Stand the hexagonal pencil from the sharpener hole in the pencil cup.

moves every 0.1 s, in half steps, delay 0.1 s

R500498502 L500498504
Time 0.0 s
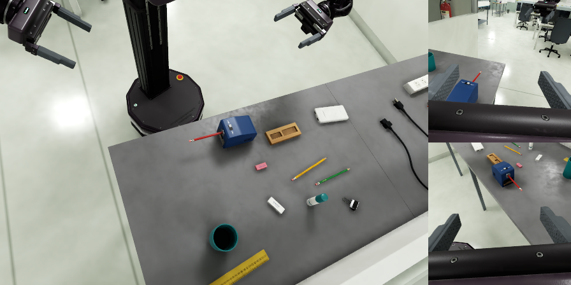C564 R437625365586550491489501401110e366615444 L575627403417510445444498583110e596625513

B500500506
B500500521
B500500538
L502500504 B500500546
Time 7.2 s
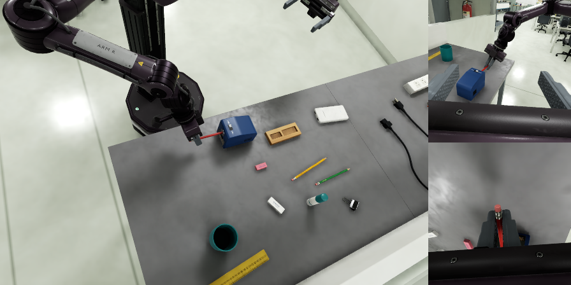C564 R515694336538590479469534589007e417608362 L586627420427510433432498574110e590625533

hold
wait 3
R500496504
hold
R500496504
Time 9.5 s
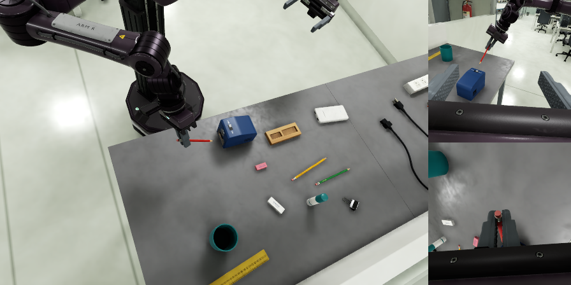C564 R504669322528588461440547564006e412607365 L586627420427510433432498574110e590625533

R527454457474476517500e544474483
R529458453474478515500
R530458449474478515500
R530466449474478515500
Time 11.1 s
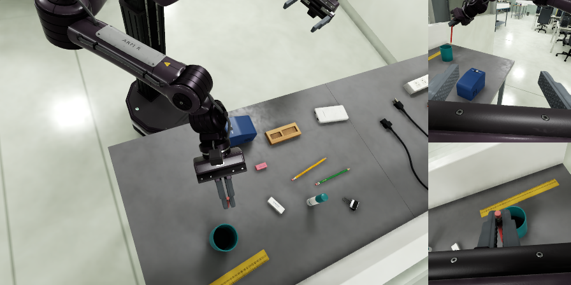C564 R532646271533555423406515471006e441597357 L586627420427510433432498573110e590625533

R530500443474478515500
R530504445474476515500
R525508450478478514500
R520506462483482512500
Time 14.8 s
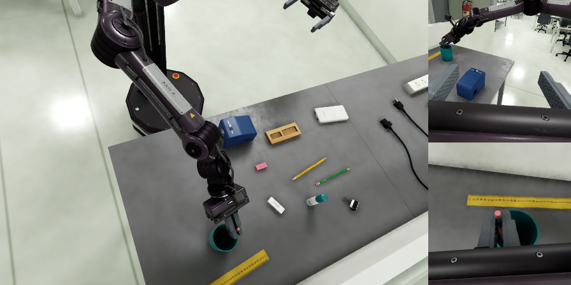C564 R541675260538560430417490446011e458606356 L586627420427510433432498574110e590625533

R475448544500500500537
R473436549500500500540
R472428551500500500527
R475426550500500500530
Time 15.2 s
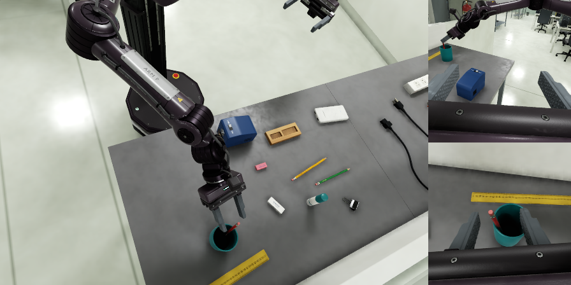C564 R536664270539560430417490446069e444599356 L586627420427510433432498574110e590625533

R477424546
R477426542500500502522e467478509
R480432536e477478508
R485444531
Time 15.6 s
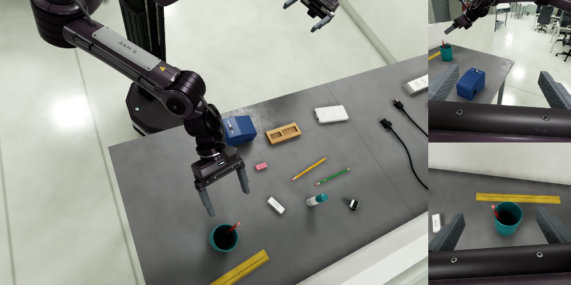C564 R531648279538559429417489446110e434595358 L586627420427510433432498574110e590625533

R492466517
hold
R500498502
hold
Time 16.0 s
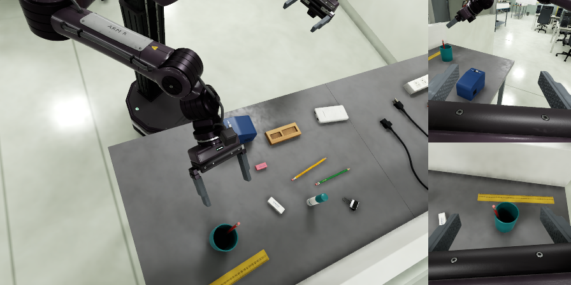C564 R529642282538560430417489446110e432594359 L586627420427510433432498574110e590625533

hold
hold
hold
hold
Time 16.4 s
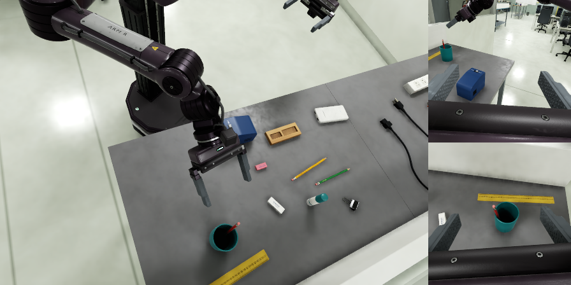C564 R529642282538560430417489446110e432594359 L586627420427510433432498574110e590625533

hold
hold
hold
hold
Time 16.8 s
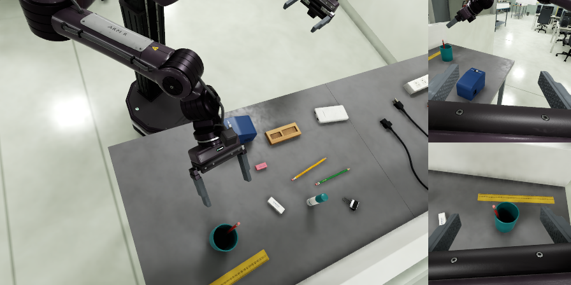C564 R530642282538560430417489446110e432594359 L586627420427510433432498573110e590625533

hold
hold
hold
hold
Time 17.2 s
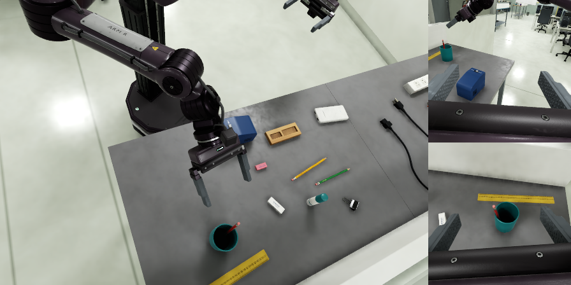C564 R530642282538560430417489446110e432594359 L586627420427510433432498574110e590625533

done
